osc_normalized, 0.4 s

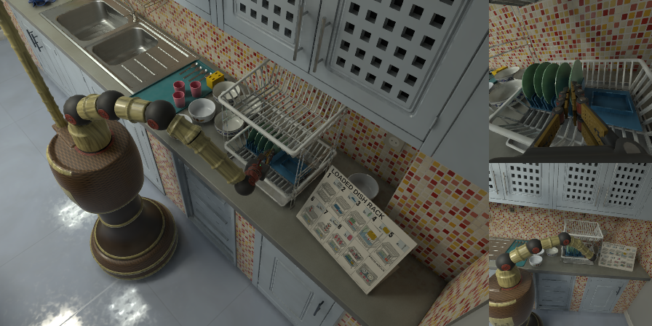R 558 -618 149, 89 33 -32, 31 -95 -10, 3. Base. Camera -260 -1282 1424, 43 44 -79, 71 -70 0

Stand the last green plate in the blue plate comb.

[0.030, 0.012, -0.033, -0.027, 0.004, 0.006, 1.00, 0.000, 0.000, 0.000]
